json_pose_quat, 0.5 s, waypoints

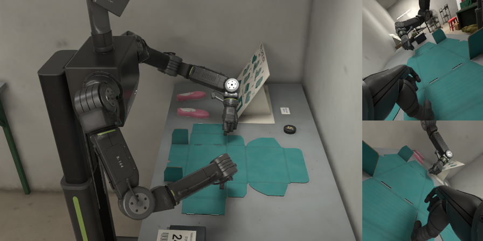R 436 -72 47, 0 15 -99, 9 98 15, 30, tips 13 10 91, 13 68 91, 5 37 62, -8 34 55, -18 33 50. L 440 245 37, -16 -14 -98, -7 99 -13, 29, tips 13 -10 91, 13 -68 91, 5 -37 62, -8 -34 55, -17 -33 50. Base. Camera 435 -1171 990, -10 84 -53, 99 9 -5
{"right": {"position": [0.436, -0.072, 0.047], "rotation": [0.001, -0.046, -0.996, -0.078], "gripper": 0.030, "thumb": [0.013, 0.010, 0.091], "index": [0.013, 0.068, 0.091], "middle": [0.005, 0.037, 0.062], "ring": [-0.008, 0.034, 0.055], "little": [-0.018, 0.033, 0.050]}, "left": {"position": [0.440, 0.245, 0.037], "rotation": [0.083, 0.031, -0.994, 0.068], "gripper": 0.029, "thumb": [0.013, -0.010, 0.091], "index": [0.013, -0.068, 0.091], "middle": [0.005, -0.037, 0.062], "ring": [-0.008, -0.034, 0.055], "little": [-0.017, -0.033, 0.050]}, "base": [0.000, 0.000, 0.000]}

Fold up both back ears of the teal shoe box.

{"right": {"position": [0.486, -0.093, 0.017], "rotation": [-0.002, -0.059, -0.996, -0.062], "index": [0.013, 0.067, 0.091]}, "left": {"position": [0.486, 0.268, 0.017], "rotation": [-0.003, 0.060, -0.996, 0.061], "gripper": 0.030, "middle": [0.005, -0.036, 0.062], "ring": [-0.008, -0.034, 0.056]}}
